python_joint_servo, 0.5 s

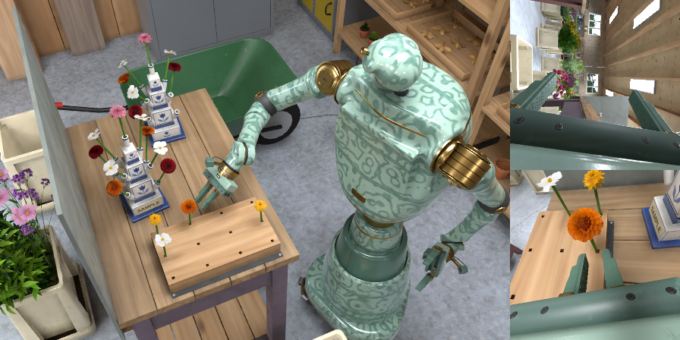R joints 26 47 -33 114 36 -76 68, 549 -304 991, 79 -5 -61, -3 -100 4, 22. L joints -38 10 -23 56 -7 113 -147, 80 264 783, 97 15 17, -15 -13 98, 110. Torso joints 397. Base. Camera 1033 645 2330, -39 -53 -75, -78 62 -3
right.servo_j([0.451, 0.826, -0.572, 1.992, 0.620, -1.323, 1.180])
right.gripper.move(0.022)
left.servo_j([-0.664, 0.179, -0.400, 0.981, -0.131, 1.979, -2.571])
left.gripper.move(0.110)
torso.move(0.397)
base.move(0.000, 0.000, 0.000)

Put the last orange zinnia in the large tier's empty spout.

right.servo_j([0.466, 0.818, -0.588, 1.941, 0.614, -1.258, 1.127])
